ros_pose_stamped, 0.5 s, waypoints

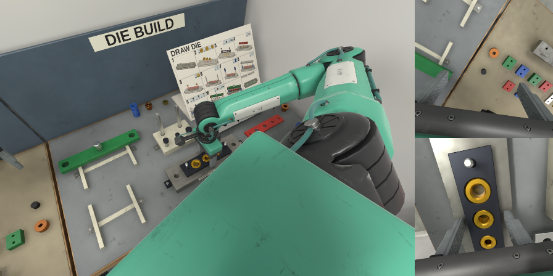R 378 -344 49, 0 1 -100, 97 -24 0, 63. L 600 141 253, 0 0 -100, -15 99 0, 110. Base. Head -47 53. Camera 106 -55 685, 41 -44 -80, -73 -69 0
right_pose: {position: {x: 0.3778, y: -0.3435, z: 0.0486}, orientation: {x: -0.787, y: -0.616, z: -0.002, w: 0.004}}
right_gripper: {position: 0.0627}
left_pose: {position: {x: 0.6000, y: 0.1407, z: 0.2530}, orientation: {x: 0.077, y: -0.997, z: -0.002, w: 0.001}}
left_gripper: {position: 0.1100}
base: {forward: 0.0000, left: 0.0000, turn_left: 0.000}
head: {pan: -0.816, tilt: 0.921}

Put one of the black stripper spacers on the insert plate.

right_pose: {position: {x: 0.3788, y: -0.3914, z: 0.1047}, orientation: {x: -0.788, y: -0.616, z: -0.003, w: 0.003}}
right_gripper: {position: 0.0357}
left_pose: {position: {x: 0.5997, y: 0.1406, z: 0.2534}, orientation: {x: 0.077, y: -0.997, z: -0.002, w: 0.000}}
base: {forward: -0.0001, left: 0.0000, turn_left: 0.000}
head: {pan: -0.813, tilt: 0.920}
